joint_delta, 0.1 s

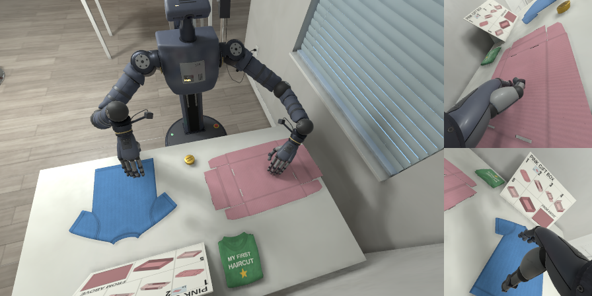R joints 46 49 -16 116 51 -104 31, 525 -311 926, 0 0 -100, 100 0 0, 96, tips 15 -12 123, 21 106 124, 4 106 125, -13 107 122, -28 104 102. L joints 51 48 -37 76 87 -73 -43, 612 311 791, 3 -5 -100, -58 82 -6, 13, tips 48 -85 80, 23 -112 122, 4 -115 124, -13 -112 121, -29 -106 101. Torso joints 551. Base. Camera 987 -128 1677, -50 18 -85, 27 96 5

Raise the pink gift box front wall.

R501499499499499500500500 L471527506546506501519487t500500500i498501500m505513504r500500500l500499500 B500500500
